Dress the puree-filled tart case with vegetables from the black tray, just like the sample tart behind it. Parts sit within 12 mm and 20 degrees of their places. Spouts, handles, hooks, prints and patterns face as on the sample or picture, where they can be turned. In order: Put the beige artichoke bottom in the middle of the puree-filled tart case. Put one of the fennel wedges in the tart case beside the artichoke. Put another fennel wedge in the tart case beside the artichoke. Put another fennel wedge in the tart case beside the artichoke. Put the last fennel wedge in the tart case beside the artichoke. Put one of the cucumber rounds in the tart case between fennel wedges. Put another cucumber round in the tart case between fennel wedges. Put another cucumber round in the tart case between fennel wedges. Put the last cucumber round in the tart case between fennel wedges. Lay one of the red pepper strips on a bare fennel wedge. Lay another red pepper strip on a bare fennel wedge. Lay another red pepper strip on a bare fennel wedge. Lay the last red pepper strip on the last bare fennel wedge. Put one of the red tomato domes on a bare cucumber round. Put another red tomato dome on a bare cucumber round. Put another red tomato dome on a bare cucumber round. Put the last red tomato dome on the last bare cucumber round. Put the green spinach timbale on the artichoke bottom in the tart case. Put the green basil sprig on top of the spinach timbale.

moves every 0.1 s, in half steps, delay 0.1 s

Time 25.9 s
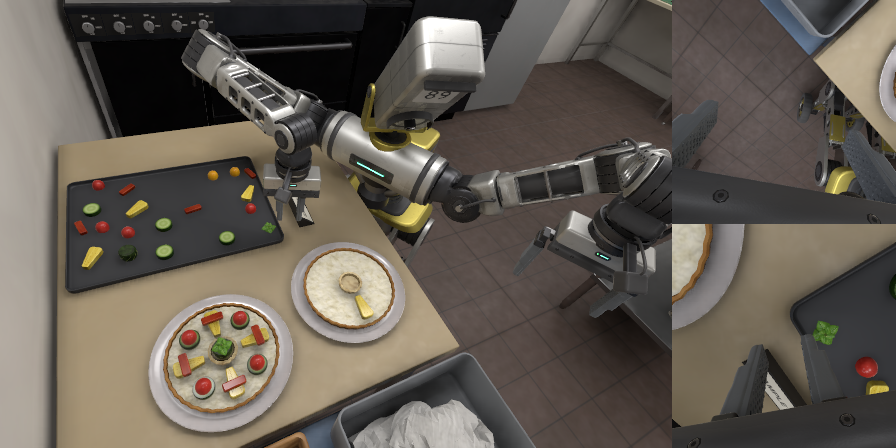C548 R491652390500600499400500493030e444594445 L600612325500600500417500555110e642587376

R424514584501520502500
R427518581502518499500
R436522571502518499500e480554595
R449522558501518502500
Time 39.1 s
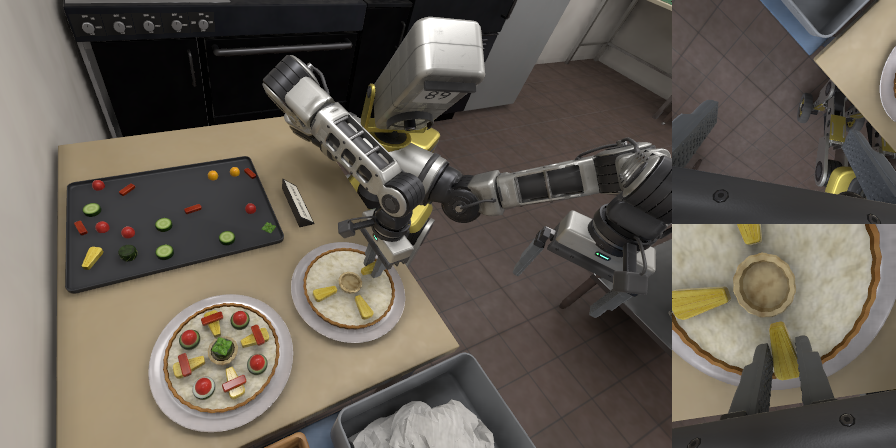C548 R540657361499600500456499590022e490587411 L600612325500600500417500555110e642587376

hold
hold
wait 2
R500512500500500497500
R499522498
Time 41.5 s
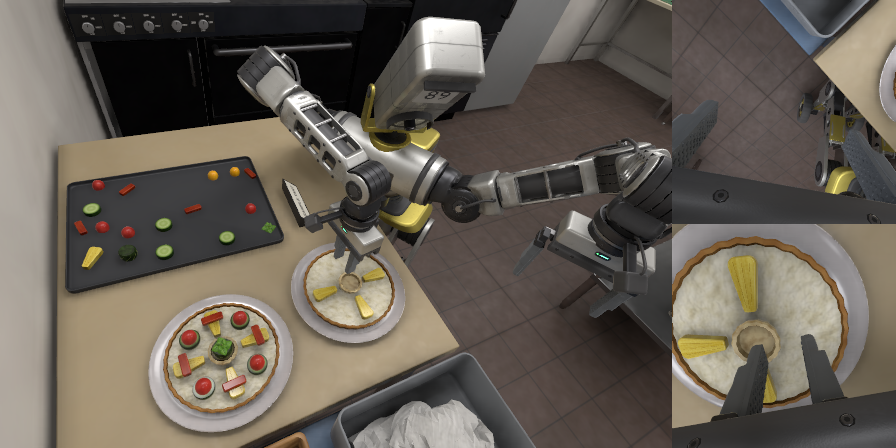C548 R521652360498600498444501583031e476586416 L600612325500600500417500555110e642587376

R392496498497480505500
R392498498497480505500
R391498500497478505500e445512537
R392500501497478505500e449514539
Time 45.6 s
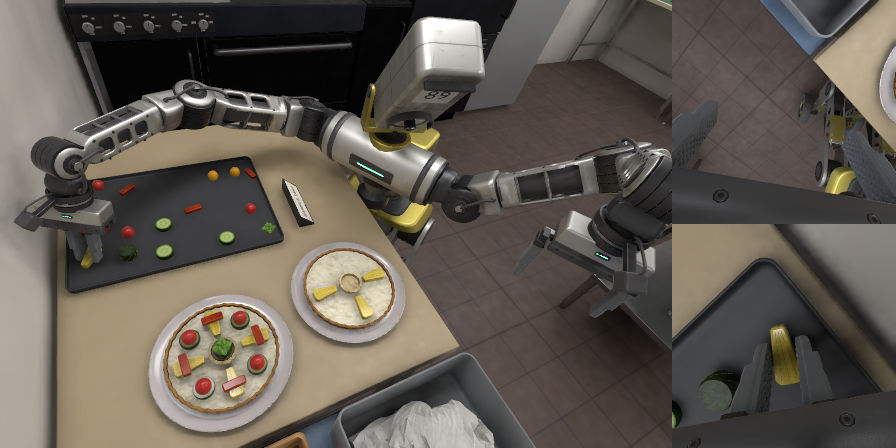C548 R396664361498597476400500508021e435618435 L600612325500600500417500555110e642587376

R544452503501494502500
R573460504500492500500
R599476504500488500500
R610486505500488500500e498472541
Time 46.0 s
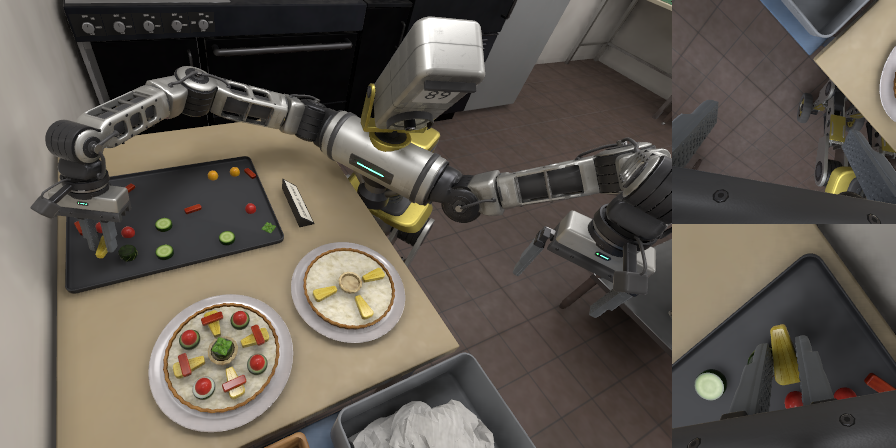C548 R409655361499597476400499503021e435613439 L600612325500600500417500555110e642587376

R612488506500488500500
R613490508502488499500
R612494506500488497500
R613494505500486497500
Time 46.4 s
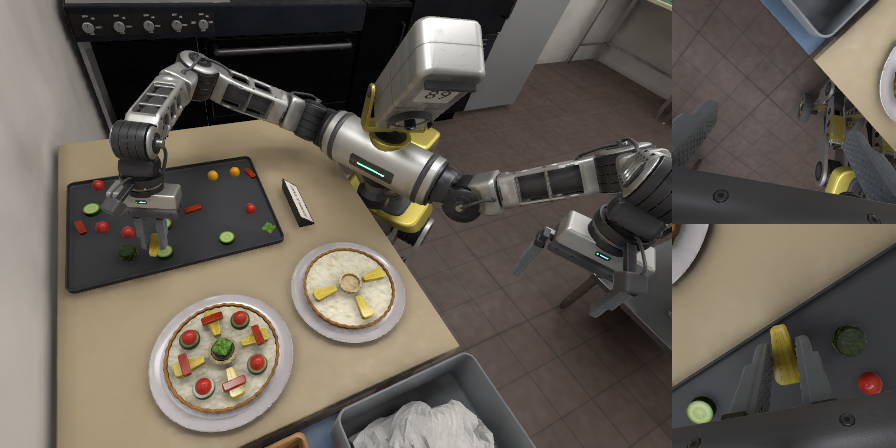C548 R433653362500597477400499493021e435608447 L600612325500600500417500555110e642587376

R613494505502486499500
R613496505500488500500e515476490
R613498505499488498500e518474488
R612498506500486497500
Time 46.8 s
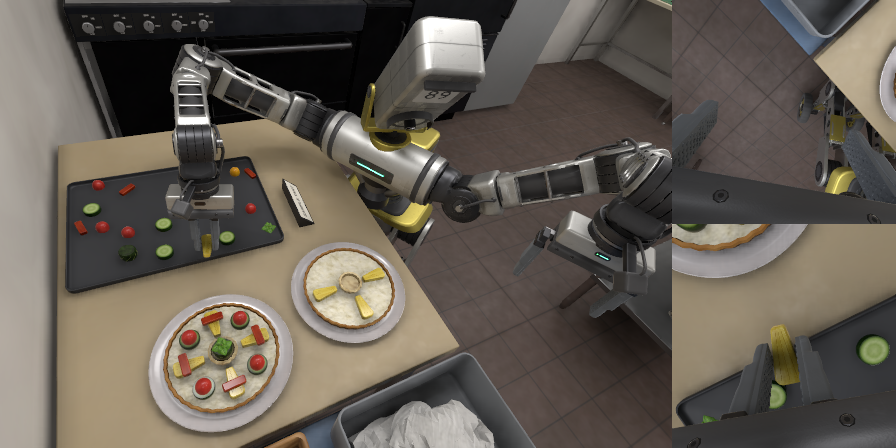C548 R458652363503597476401499484021e437603446 L600612325500600500417500555110e642587376

R612498506502488499500
R612502506500488500500
R613502505500486500500
R610504505502486499500e537474459
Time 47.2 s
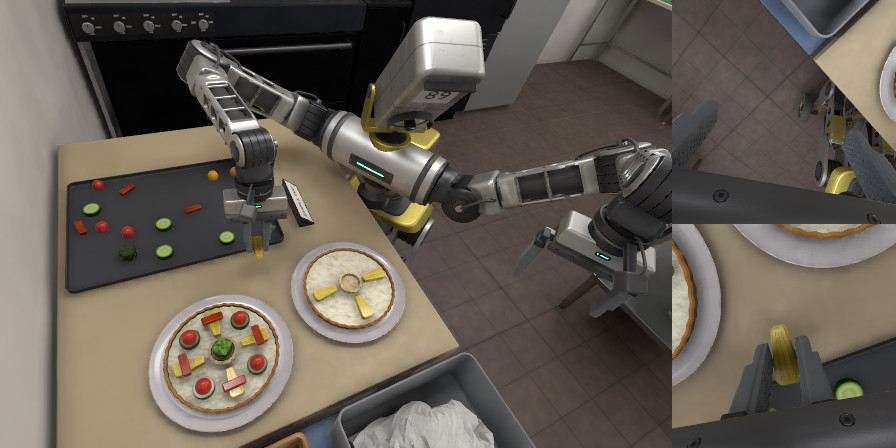C548 R482652365505597477403499474021e442598440 L600612325500600500417500555110e642587376

R610506505500488497500
R612508506499488498500
R606512506500488500500
R592514504500488500500
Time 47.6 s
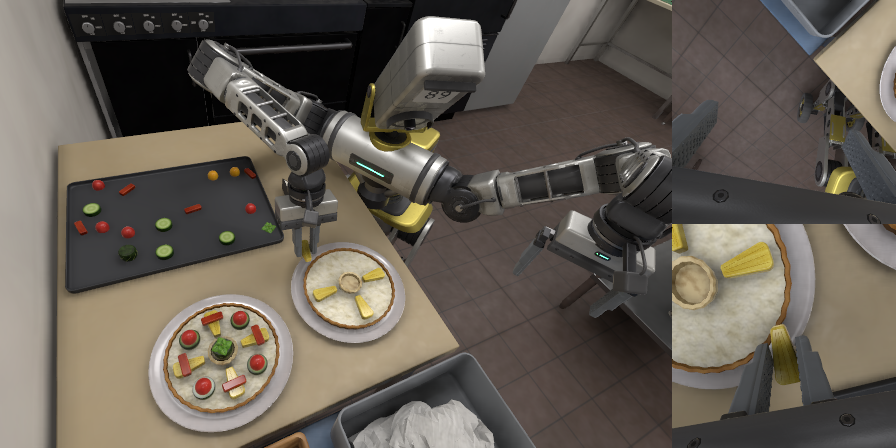C548 R507653366507597478406499465021e451593431 L600612325500600500417500555110e642587376

R575516503500488500500
R552516504499490498500
R533514502500492497500
R516506500
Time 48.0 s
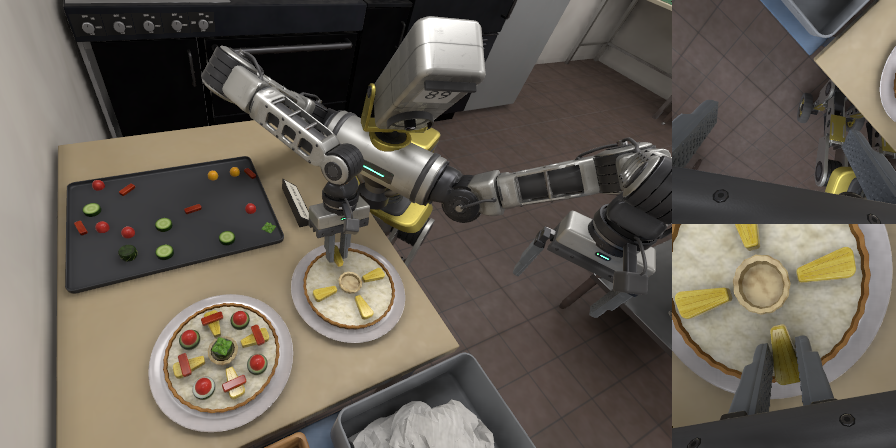C548 R521657366509597478409499458021e460591422 L600612325500600500417500555110e642587376

hold
R500500500
hold
R498502501
R499510498
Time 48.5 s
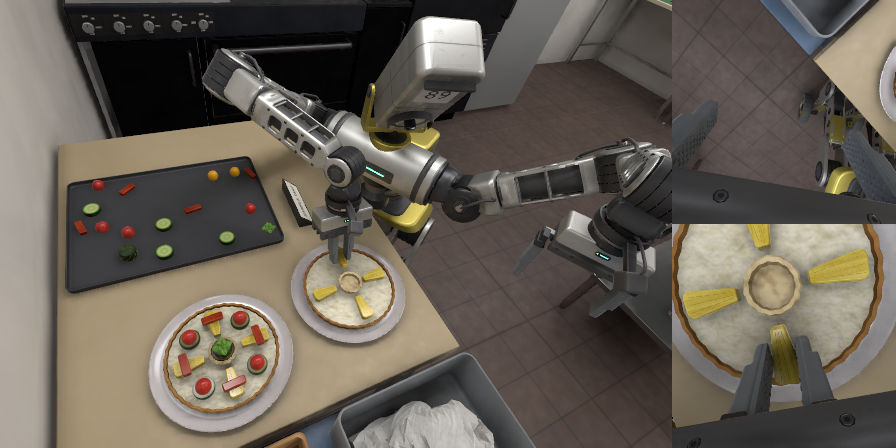C548 R522657366510597479410500457021e460592421 L600612325500600500417500555110e642587376

R499520498
R499522498498500501500e505500496
R499518498e504498499
R500512500
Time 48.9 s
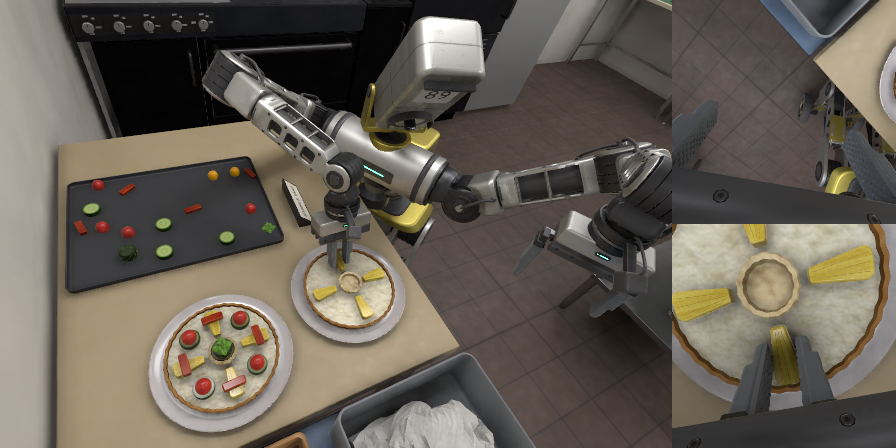C548 R522661366510597478410499457021e460593420 L600612325500600500417500555110e642587376

R500506500500500500509
R500502500
hold
hold
R500488500
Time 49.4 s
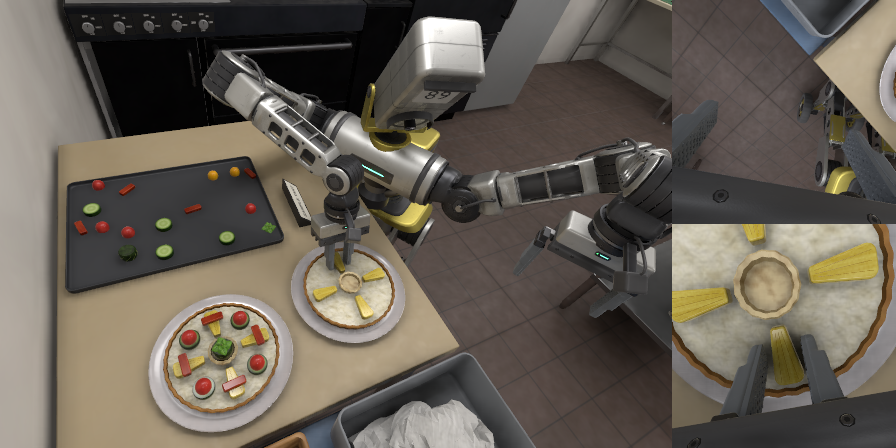C548 R522662366510597478410499457030e461593420 L600612325500600500417500555110e642587376

R496474501
R484458500501496502500
R469450500503494503514
R439462501504490502500
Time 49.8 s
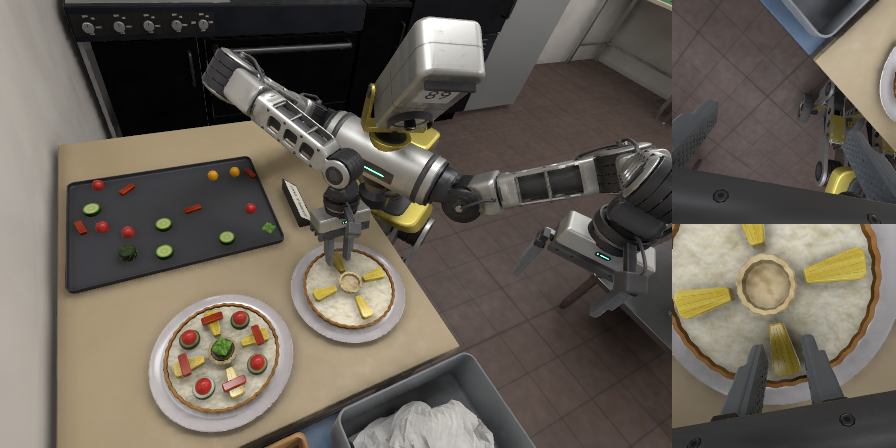C548 R521657366509597479410499456030e460592422 L600612325500600500417500555110e642587376

R409478503505486503500
R395490501507486502500
R395494501507486505500
R396498503507486505500e462522536
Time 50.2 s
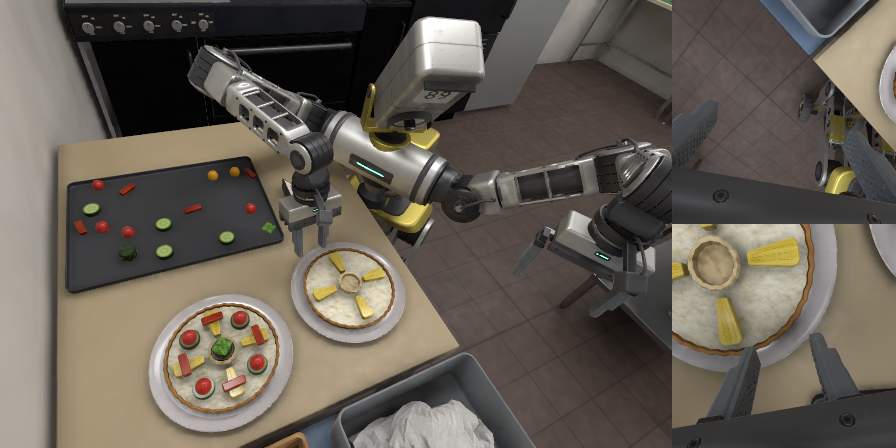C548 R503651367510598483415499448044e450596429 L600612325500600500417500555110e642587376

R396500503507486505500e467520535
R395502501507486505500e470522530
R395502501507486505500
R395504501505486506500
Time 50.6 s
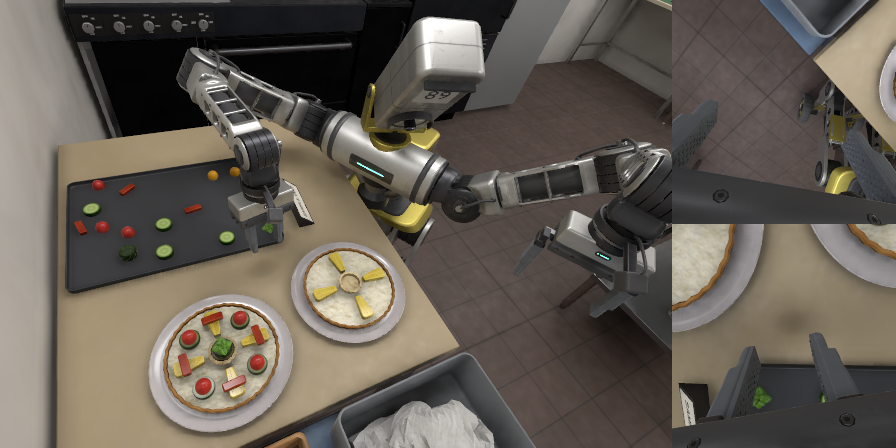C548 R480651367508599489421499439044e442601437 L600612325500600500417500555110e642587376

R396508503505486506500
R396510503505486506500
R396510500504486505500
R399514500504486505500
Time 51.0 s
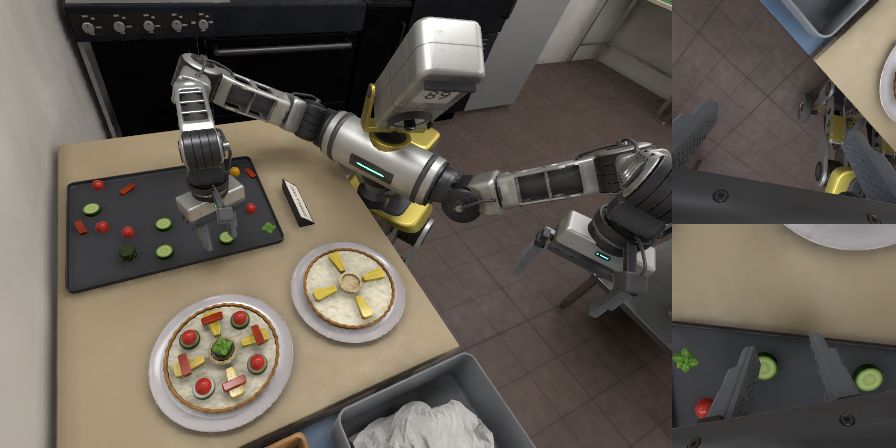C548 R457652368505600494428499431044e437606441 L600612325500600500417500555110e642587376

R403518502505486506500
R419520502505484506500e496510495
R436520501505486506500e499506493
R456518500504488507500
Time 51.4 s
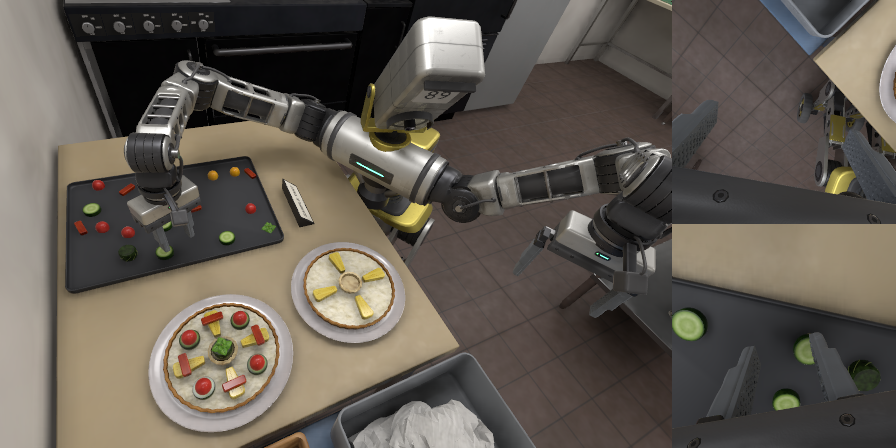C548 R437656368503600498436500423044e435610441 L600612325500600500417500555110e642587376

R474514500503492503500
R487508500501496502500
hold
hold
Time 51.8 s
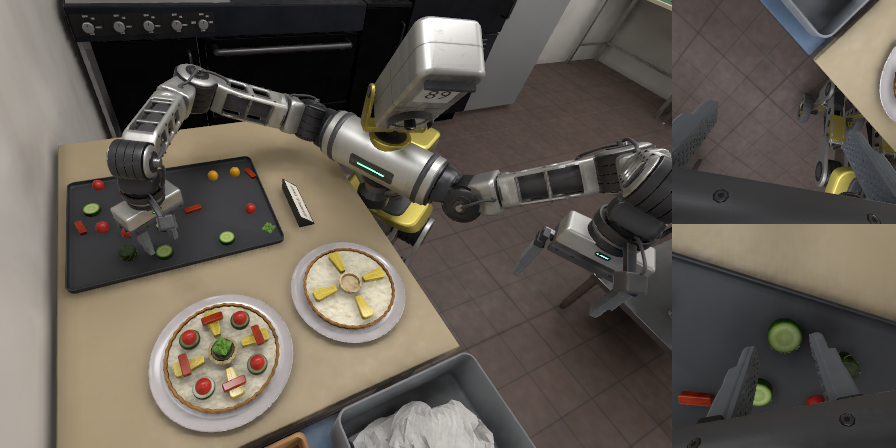C548 R430659369500600500441500420044e435612440 L600612325500600500417500555110e642587376

hold
hold
R502514499
R502530499
R500534500
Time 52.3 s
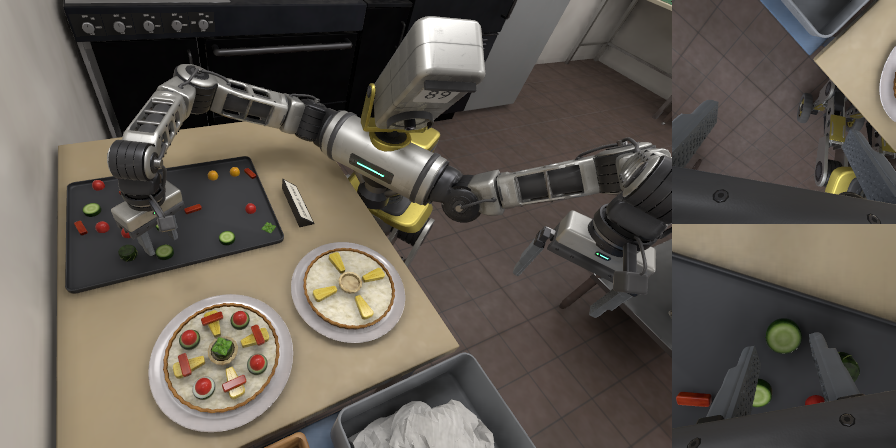C548 R430660368500600500441500419044e435612440 L600612325500600500417500555110e642587376

R500526500500500500497
R500516500500500500496
R500508500
R500504500500500500497
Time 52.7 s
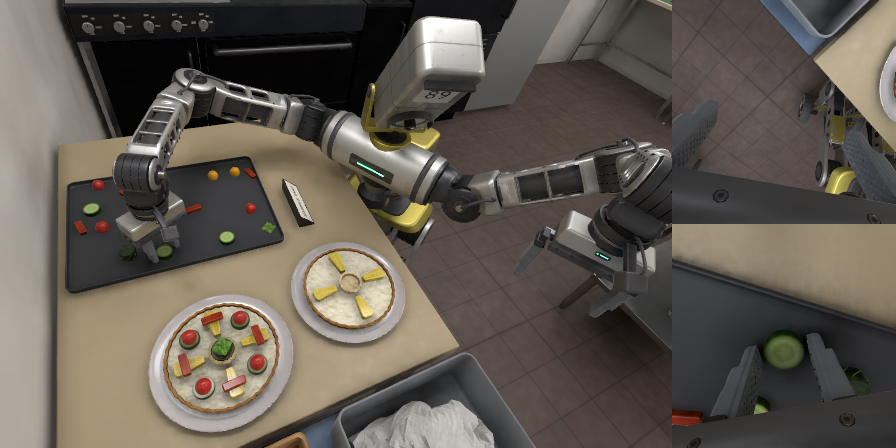C548 R430666368500600500441500419040e434614440 L600612325500600500417500555110e642587376

hold
R500500500500500500497
hold
R500500500500500500497
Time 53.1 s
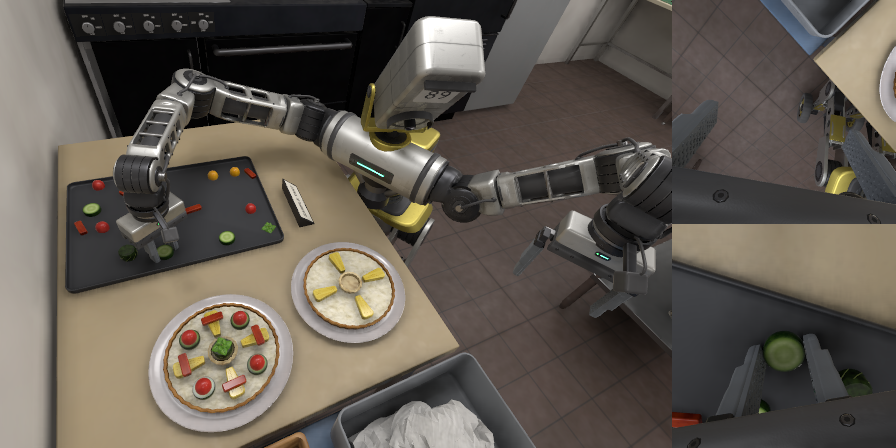C548 R430666368500600500441500419034e434615440 L600612325500600500417500555110e642587376

hold
hold
R500484500
R504468499
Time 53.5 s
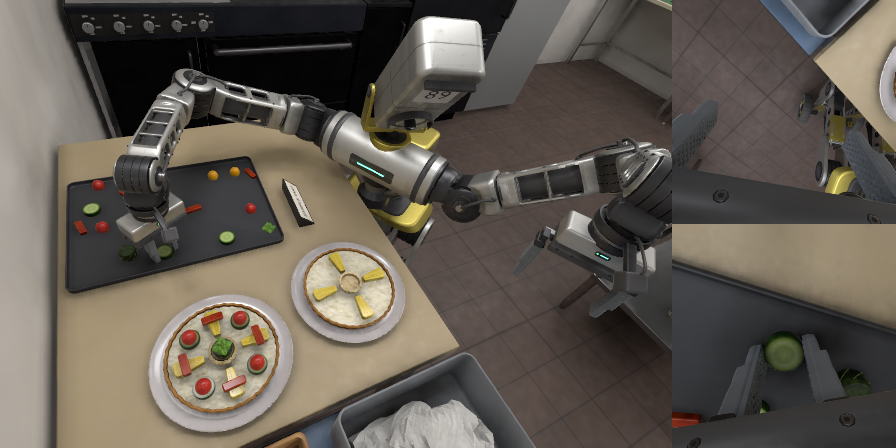C548 R430666368500600500441500419032e434615440 L600612325500600500417500555110e642587376

R522456495500498500500
R545452491
R575460487500496500500
R598474484500492500500e522472479
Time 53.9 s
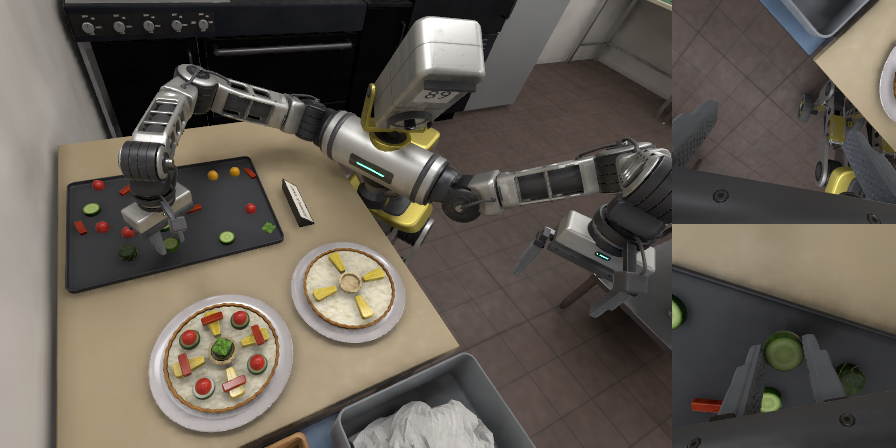C548 R437657367500600500442500419032e436611439 L600612325500600500417500555110e642587376

R610484482500492500500
R612488482500494500500
R611490481500494500500
R611492481500492500500
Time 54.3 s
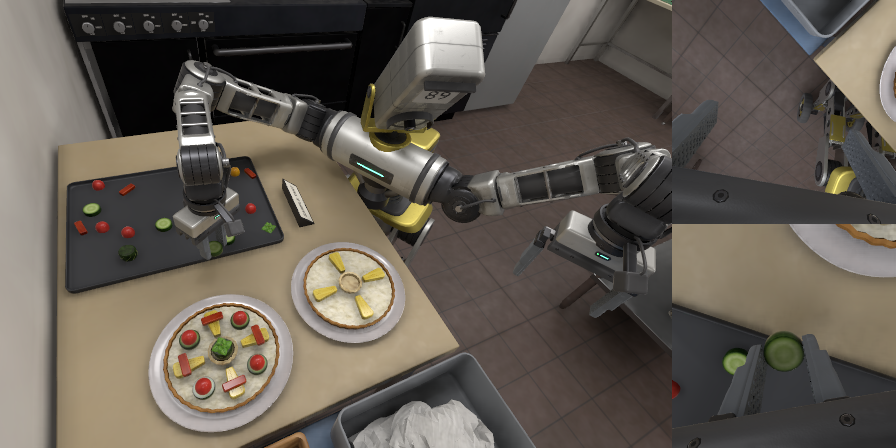C548 R461653363499600500446500416032e441606433 L600612325500600500417500555110e642587376

R611494481500492500500
R611496481500494500500e547480453
R611496481500494497500e553478454
R611498481500494497500
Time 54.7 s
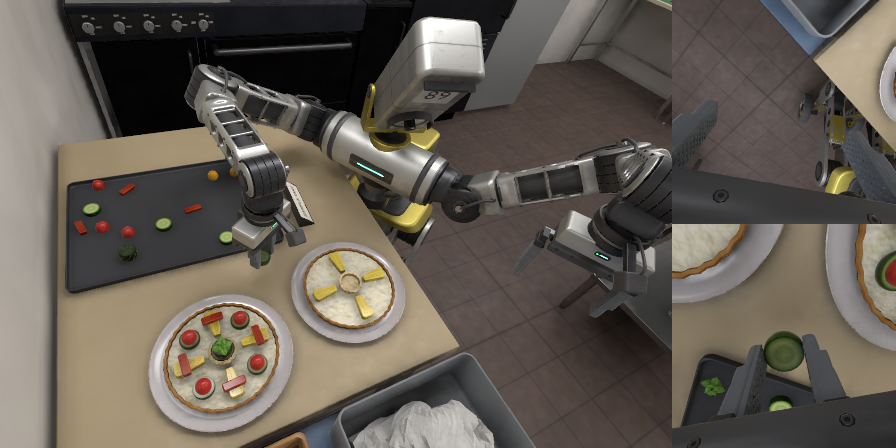C548 R485652359499600500451499413032e450602423 L600612325500600500417500555110e642587376

R611498481500492500500
R611500481500492500500
R611502481499494498500
R611506481499494498500
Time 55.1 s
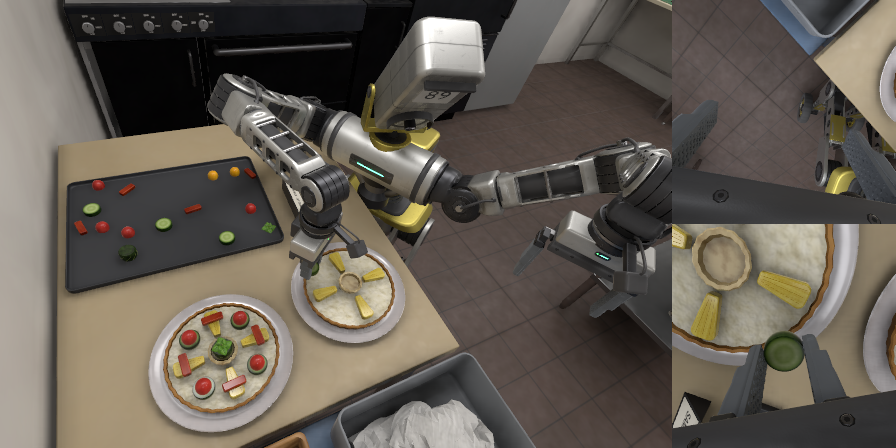C548 R510652354499600500456500410032e463599412 L600612325500600500417500555110e642587376

R610510482500492500500
R607512482500492500500
R594514485499494498500
R575518487499494498500
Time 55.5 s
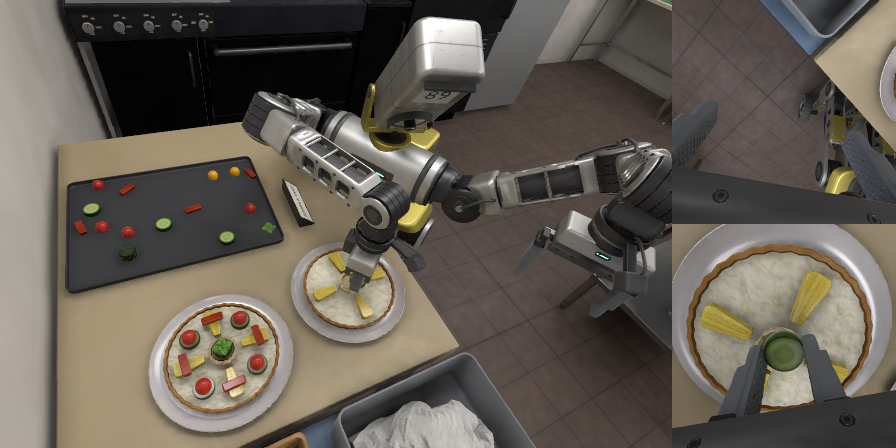C548 R533654350499600500460500408032e481600402 L600612325500600500417500555110e642587376

R552516491500494500500
R532514495500496500500
R513508497
hold
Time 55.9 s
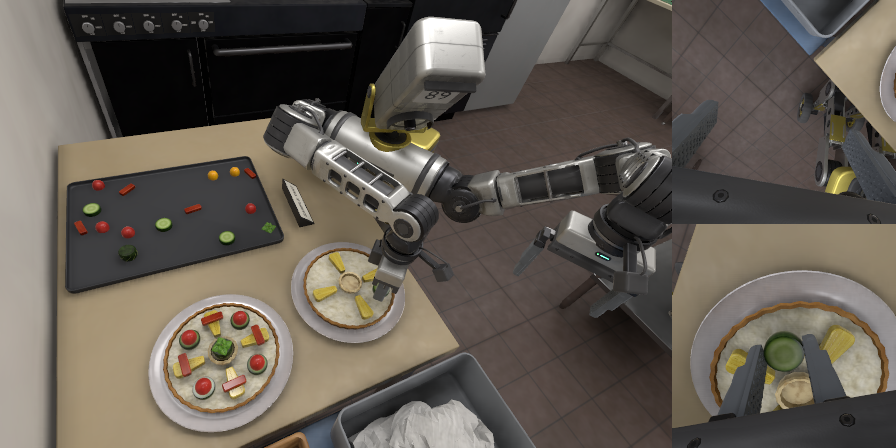C548 R543657349499600500463500407032e491603398 L600612325500600500417500555110e642587376

R500500500
hold
R500502500
R500510500
R498520501499500498500
R498524501
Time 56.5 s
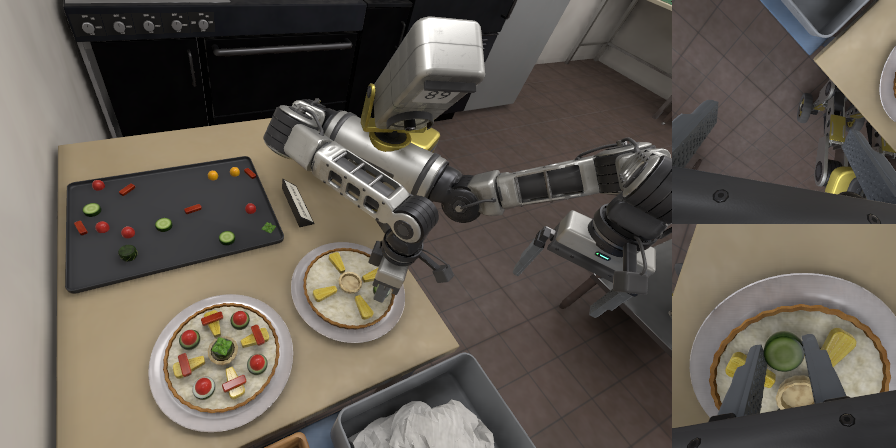C548 R543658349499600500463500407032e491604398 L600612325500600500417500555110e642587376

R499520498e500500500
R500512500e503498500
R500504500500500500510
R500502500
